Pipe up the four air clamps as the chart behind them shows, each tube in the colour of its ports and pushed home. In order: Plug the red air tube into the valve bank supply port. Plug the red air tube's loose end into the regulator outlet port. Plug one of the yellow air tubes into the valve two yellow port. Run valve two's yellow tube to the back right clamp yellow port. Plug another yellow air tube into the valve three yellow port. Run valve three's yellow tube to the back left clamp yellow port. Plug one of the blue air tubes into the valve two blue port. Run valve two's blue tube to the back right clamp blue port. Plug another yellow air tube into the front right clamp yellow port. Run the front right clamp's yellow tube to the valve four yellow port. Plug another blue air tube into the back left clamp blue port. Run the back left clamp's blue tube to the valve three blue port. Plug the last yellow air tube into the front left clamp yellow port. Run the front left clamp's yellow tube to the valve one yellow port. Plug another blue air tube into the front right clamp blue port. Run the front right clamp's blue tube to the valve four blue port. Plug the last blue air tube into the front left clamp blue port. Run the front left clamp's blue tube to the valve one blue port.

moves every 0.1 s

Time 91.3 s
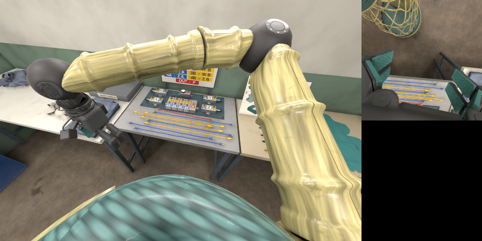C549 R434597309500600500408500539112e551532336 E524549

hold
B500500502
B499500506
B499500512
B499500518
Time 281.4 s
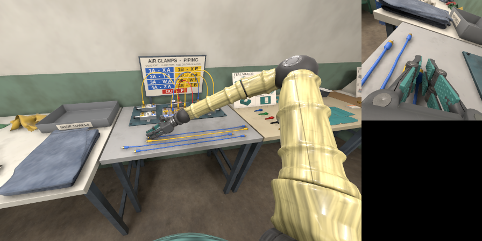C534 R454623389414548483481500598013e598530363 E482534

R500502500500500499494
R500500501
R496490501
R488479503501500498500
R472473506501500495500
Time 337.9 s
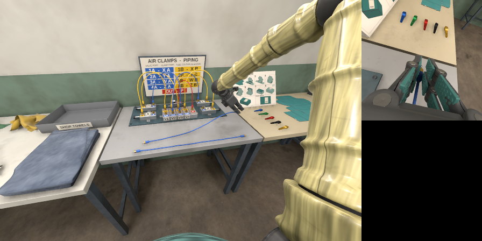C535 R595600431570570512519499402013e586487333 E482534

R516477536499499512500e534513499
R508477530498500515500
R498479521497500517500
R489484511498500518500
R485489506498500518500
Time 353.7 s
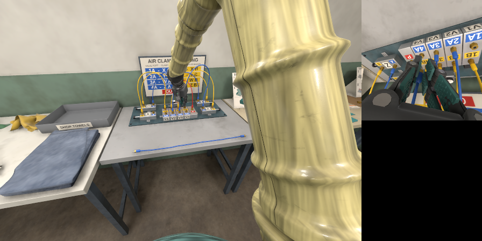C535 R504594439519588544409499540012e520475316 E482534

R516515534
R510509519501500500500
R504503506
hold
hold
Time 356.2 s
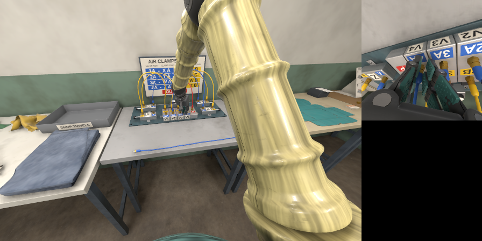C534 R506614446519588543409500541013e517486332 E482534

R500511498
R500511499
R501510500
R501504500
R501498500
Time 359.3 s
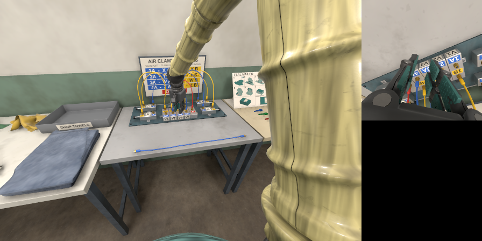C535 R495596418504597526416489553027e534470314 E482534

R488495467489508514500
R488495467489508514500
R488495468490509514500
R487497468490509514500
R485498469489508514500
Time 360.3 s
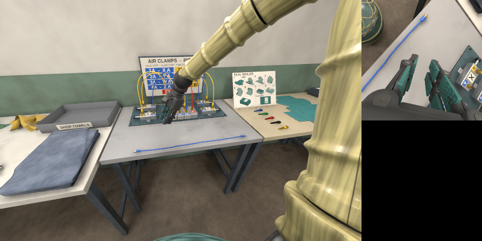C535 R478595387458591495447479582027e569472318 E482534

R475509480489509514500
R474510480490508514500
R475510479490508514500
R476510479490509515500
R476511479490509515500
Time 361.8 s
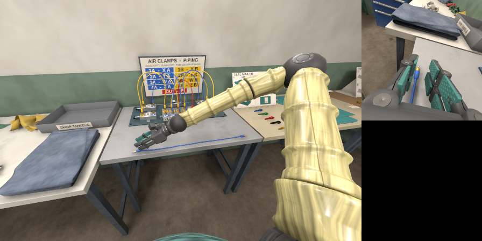C534 R448617363414549489487499599027e601528360 E482534

hold
hold
R499500499
R499501500
R499501500
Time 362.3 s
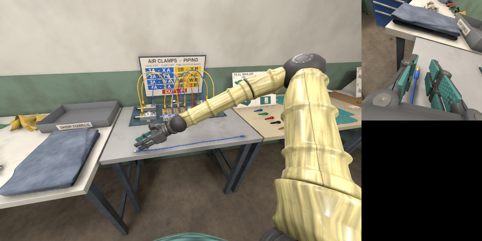C535 R448617363414549489487500599027e601528360 E482534

hold
hold
hold
R493509497499498501494
R486517495499497501500
R487517497
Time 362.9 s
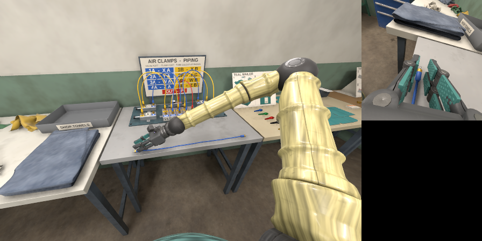C535 R444621362413548486484500599021e598533363 E482534

R493511498
R498505498
hold
hold
R500501500500500500480
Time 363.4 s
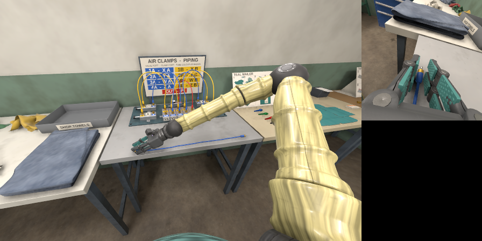C535 R443624362413548486484500599021e597536366 E482534

hold
hold
R500501500
R498495502500500499500
R495484506500500498500
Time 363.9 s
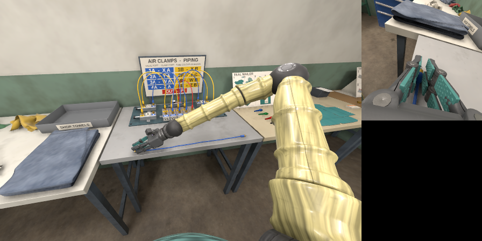C535 R442623362413548486484500599013e597535365 E482534

R488475515501500497500
R478473527501500494500
R470476537501500492500e437438483
R467478540501500491500e431445481
R467479540502500492500e432456480
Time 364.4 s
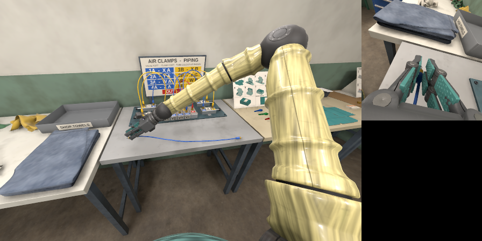C535 R430610377419557486483501599013e572508357 E482534

R467480541502501492500e432465480
R467480540502501492500e434473481
R467480540502501491500e435481482
R468480541502501491500e435488482
R469479542502500490500e434494482
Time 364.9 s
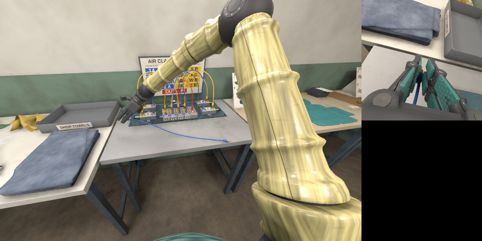C535 R412599399430570488484501599013e535495346 E482534

R478479535503500487500
R493480525503500484500
R505481515503501482500
R511485510503501481500
R512492507503500480500
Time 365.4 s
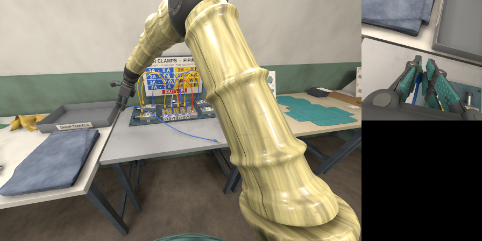C534 R408589412454588492484501599013e507491332 E482534

R511498505503500480500
R512501505503500480500e468507486
R513503505503499480500e479510496
R514505506503498480500e487512504
R516505506503497481500e491512507
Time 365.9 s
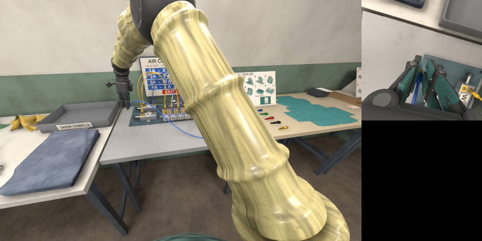C535 R415589415489599498483501599013e493495327 E482534

R517505507503496481500e494512509
R519505508504494481500e494512509
R520506511504492483500e495511508
R520506515504489484500e497513511
R521505523504486487500e500512512
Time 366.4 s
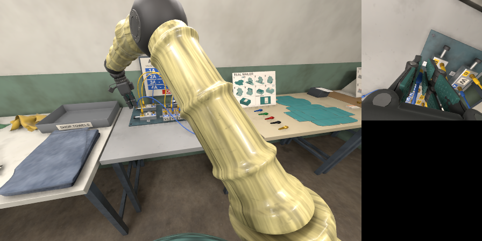C534 R425590421521598506470500595013e490501331 E482534

R522505531503484491500
R525505535503483492500
R528505535505483492500
R529509532506486491500
R526515527507489490500
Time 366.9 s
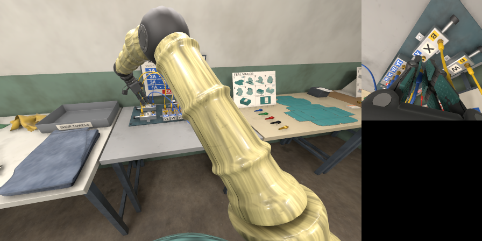C535 R438593439532592522444500583013e491505337 E482534

R519516520506492492500
R508509509e499503503
hold
hold
hold
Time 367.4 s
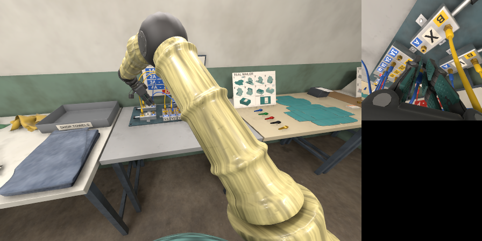C535 R443598445537588529438500579013e490507337 E482534

R498514496
R497527494501500500500
R497529495
R498521497
R500513498
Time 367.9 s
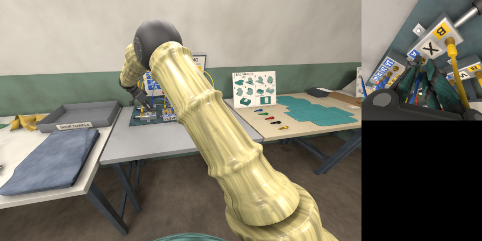C535 R442609443537588530438499579013e488510338 E482534

R500510499
R500507500
R500505500
hold
hold
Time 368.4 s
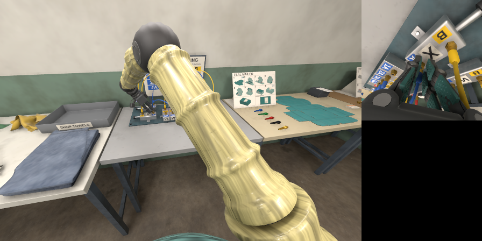C534 R442612443537588530438499579013e486511338 E482534

hold
hold
hold
R500507501500506500500e505508511
R500512502500511500500e506517518
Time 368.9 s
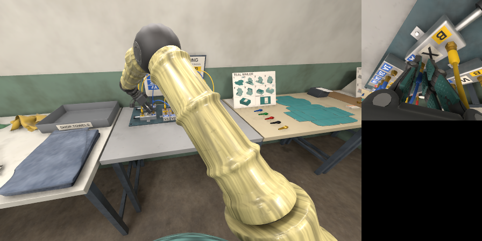C534 R442612443538588529441499581013e487512340 E482534

R501514503499512500500e502518515
R502516503499510501500
R500512501
R499512499499502501500
R500512500
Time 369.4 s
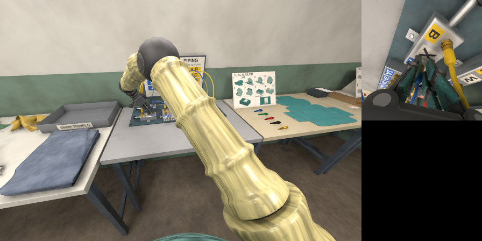C534 R441614444543587525452499588013e485518343 E482534

R501511500
R501505500
R501499499
R500498499
hold
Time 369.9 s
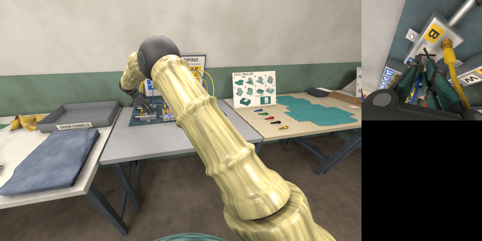C535 R441614444542588524453499588013e487517343 E482534

hold
hold
R500498499500500500514
hold
hold
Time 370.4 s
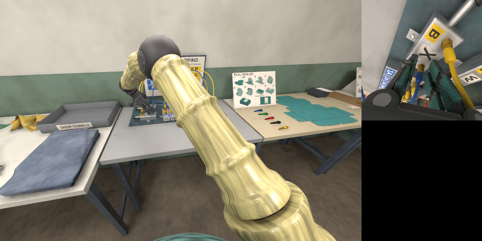C534 R441613443542588524453499588027e487517343 E482534

hold
hold
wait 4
R501500500
hold
hold
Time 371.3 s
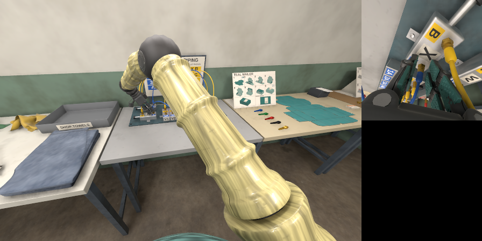C535 R442613444542588523453499588027e487517343 E482534

hold
hold
R495491494499492500500
R491481488499484500500
R486472480500482500500
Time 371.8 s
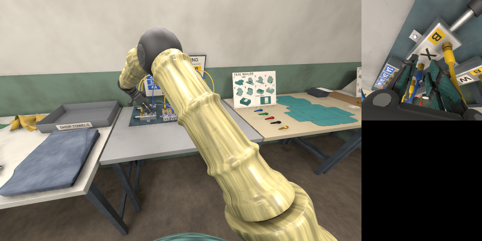C535 R440610441539588527443500582027e488512339 E482534

R482471474499482500500e510469479
R478474468495483500500
R477477464491484500500
R486482465488486499500
R499488469485488499500
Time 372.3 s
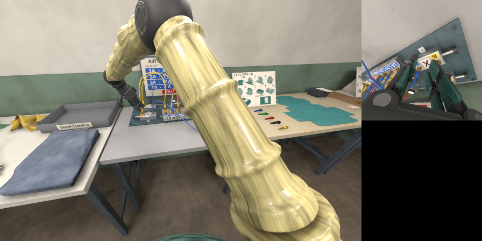C534 R430596424530591529420508559027e494498331 E482534

R518494473484489499500e533487508
R534496475484489499500e542485510
R542497476484489498500e546486510
R544497476484489498500
R545498477484489498500
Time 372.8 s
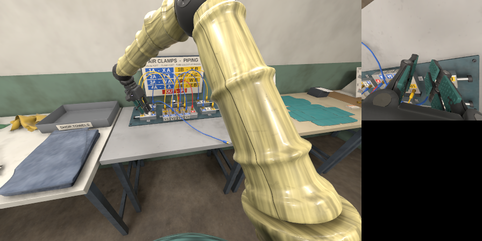C535 R447594410529595509410524536027e515490334 E482534

R545497478483489498500
R545497478483489498500e545496510
R545498478484489498500e544498509
R545498478484489498500e542499507
R544497478484489498500e539501506
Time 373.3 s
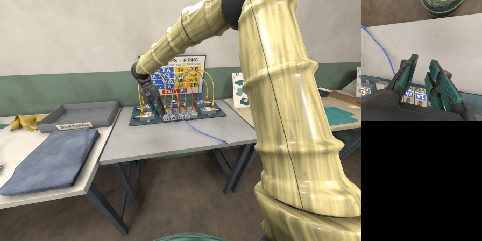C535 R471592398533594489406534507027e539486338 E482534

R544498479484489497500e538502506
R545500480484489497500
R546501483484489498500
R546503487484489498500
R547507492484489497500e531513511
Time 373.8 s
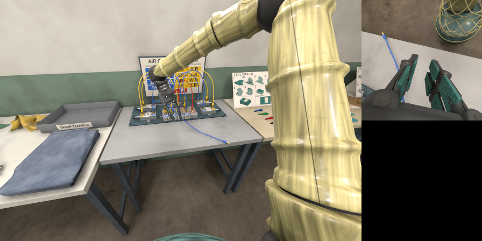C534 R495592389541587471409535476027e558488341 E482534

R548510495484489497500e531516513
R548512497484489497500e529516512
R548512498484489497500e526516511
R548512498484489498500e525516510
R548512498484489498500
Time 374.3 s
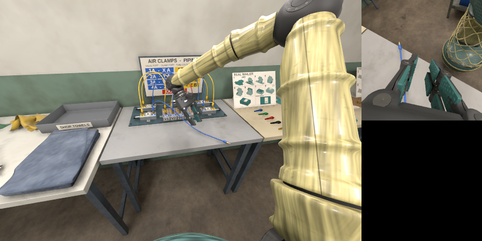C535 R522597387552574458419527448027e575496346 E482534

R548512498485489497500e506502501
R547512498485488497500e489492495
R546512498485488497500e484491495
R546513498485489498500e487495498
R543517498485489498500e483497501
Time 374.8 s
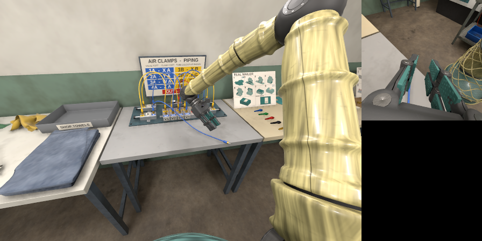C535 R547604386564559452433512426027e573494345 E482534

R538522496487489498500e488504507
R527527495489491498500e497513513
R519529495492494498500e499518516
R510520497496497499500
R502507498
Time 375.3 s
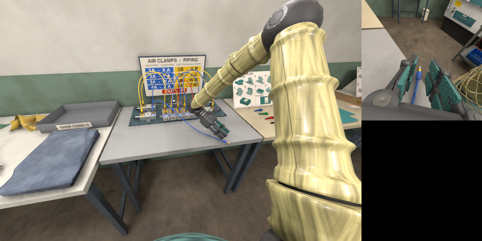C535 R560617384573548451444500417027e570500350 E482534

hold
hold
R506507495502499503494
R511512489504499506500
R509512490504500505500
